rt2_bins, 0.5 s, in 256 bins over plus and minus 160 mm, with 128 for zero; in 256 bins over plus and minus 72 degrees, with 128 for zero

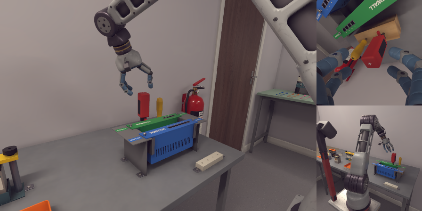R 911 38 263, 9 -48 -87, 56 75 -36, 66, tips 19 -41 147, 18 40 147, -18 41 147, -18 -41 147. Base. Camera 336 412 377, 74 -61 -27, -63 -78 3

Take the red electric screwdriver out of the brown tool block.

0 142 110 138 163 121 65 122 128 128 128 128 128 128 128 128 128 128 128 128 128 128 128
